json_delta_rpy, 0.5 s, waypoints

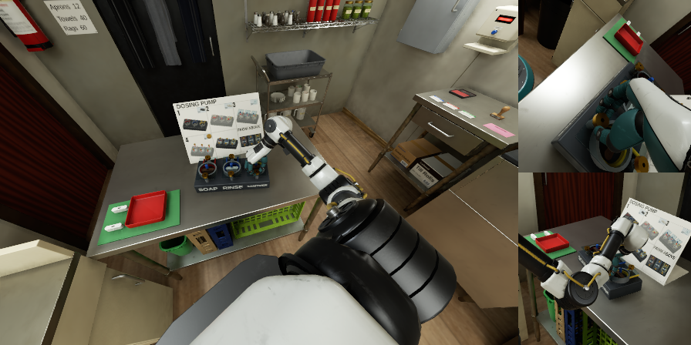R 433 -362 105, 0 0 -100, 33 95 0, 17, tips 13 31 123, 24 62 125, 6 63 125, -10 43 56, -22 42 50. Base. Head -40 50. Camera 51 -56 682, 49 -41 -77, -64 -77 0

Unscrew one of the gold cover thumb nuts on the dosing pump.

{"arm": {"position": {"x": 0.1, "y": 0.9, "z": 0.1}, "rotation": {"roll": 0.4, "pitch": 0.2, "yaw": 22.9}, "grip": 0.02, "thumb": {"thumb_x": 3.7, "thumb_y": 23.9, "thumb_z": -8.9}, "index": {"index_x": -2.7, "index_y": -13.0, "index_z": -4.4}, "middle": {"middle_x": -0.9, "middle_y": -12.2, "middle_z": -5.4}, "ring": {"ring_x": -0.1, "ring_y": -0.7, "ring_z": 0.2}, "little": {"little_x": 0.4, "little_y": -0.4, "little_z": 0.2}}, "base": {"forward": -0.1, "left": -0.1, "turn_left": 0.0}}
